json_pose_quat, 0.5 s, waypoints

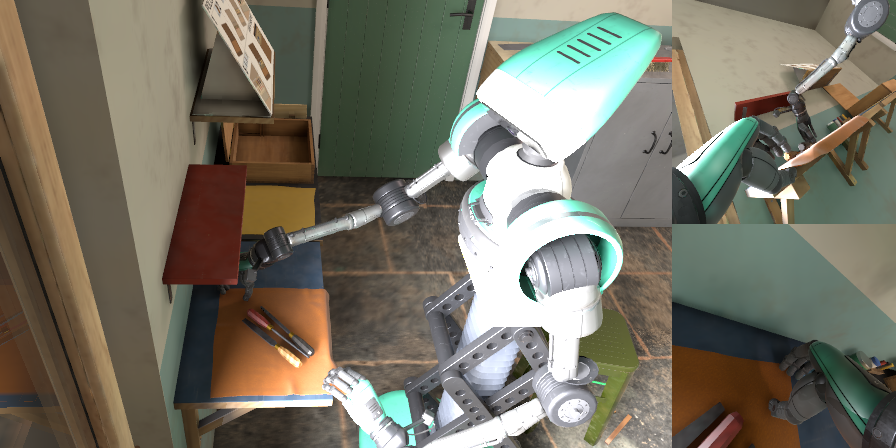R 608 -131 16, 4 1 -100, 91 -42 3, 46, tips 14 17 124, 21 78 126, 4 77 125, -13 77 121, -28 80 109. L 360 138 8, 59 -68 -43, -28 33 -90, 23, tips 15 -28 124, 21 -65 125, 4 -67 125, -13 -65 122, -28 -68 109. Base. Camera 488 904 1063, -9 -78 -62, -100 6 7
{"right": {"position": [0.608, -0.131, 0.016], "rotation": [0.008, 0.841, 0.540, 0.018], "gripper": 0.046, "thumb": [0.014, 0.017, 0.124], "index": [0.021, 0.078, 0.126], "middle": [0.004, 0.077, 0.125], "ring": [-0.013, 0.077, 0.121], "little": [-0.028, 0.080, 0.109]}, "left": {"position": [0.360, 0.138, 0.008], "rotation": [0.188, -0.295, 0.793, -0.498], "gripper": 0.023, "thumb": [0.015, -0.028, 0.124], "index": [0.021, -0.065, 0.125], "middle": [0.004, -0.067, 0.125], "ring": [-0.013, -0.065, 0.122], "little": [-0.028, -0.068, 0.109]}, "base": [0.000, 0.000, 0.000]}

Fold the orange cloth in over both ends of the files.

{"right": {"position": [0.607, -0.131, 0.012], "rotation": [0.009, 0.841, 0.540, 0.017], "gripper": 0.047, "thumb": [0.016, 0.016, 0.125], "ring": [-0.012, 0.077, 0.121]}, "left": {"position": [0.360, 0.137, 0.008], "gripper": 0.008, "thumb": [0.015, -0.035, 0.124], "index": [0.021, -0.056, 0.125], "middle": [0.004, -0.057, 0.125], "ring": [-0.013, -0.055, 0.122], "little": [-0.028, -0.055, 0.109]}}
